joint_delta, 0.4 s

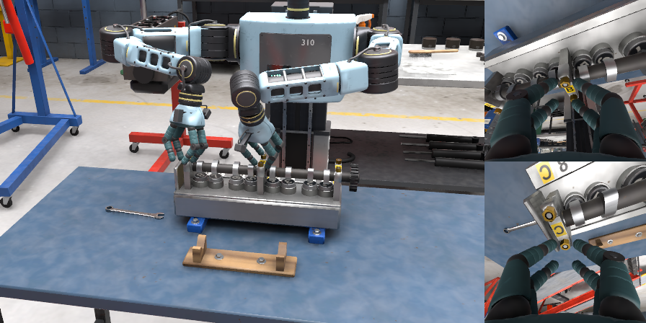R joints 99 74 -103 140 71 -84 -3, 387 -252 984, 27 -10 -96, 34 94 0, 22, tips 19 -19 131, 19 19 131, -19 18 131, -19 -19 131. L joints 91 0 -96 78 -67 98 -32, 356 -49 985, -39 14 -91, -33 -94 0, 21, tips 19 18 131, 19 -19 131, -19 -18 131, -19 18 131. Torso joints 724. Base. Camera 1542 127 1516, -89 -17 -41, -19 98 -1

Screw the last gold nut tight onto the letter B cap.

R510506510501519489490500t499500500i500500500m500500500r500500500 L508510506515502501506501t500500500i500500500m500499500r500500500 B500500500
